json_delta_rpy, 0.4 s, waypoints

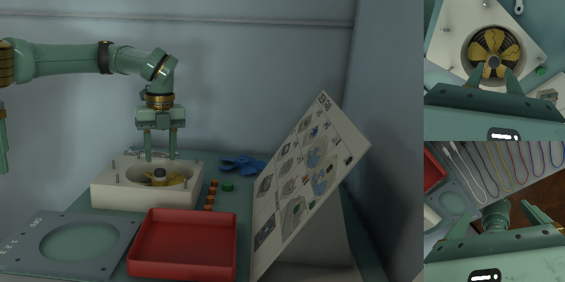R 440 -87 1014, 0 0 -100, 0 -100 0, 110. L 441 398 884, 0 0 -100, 77 64 0, 46. Base. Camera 861 -351 1205, -34 89 -31, 93 37 3

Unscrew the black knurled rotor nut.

{"right": {"position": {"x": 0.1, "y": 0.0, "z": 0.0}}, "left": {"position": {"x": -3.4, "y": -2.6, "z": -37.2}, "rotation": {"roll": 0.0, "pitch": 0.1, "yaw": -6.9}}, "base": {"forward": 0.0, "left": -0.1, "turn_left": 0.0}}
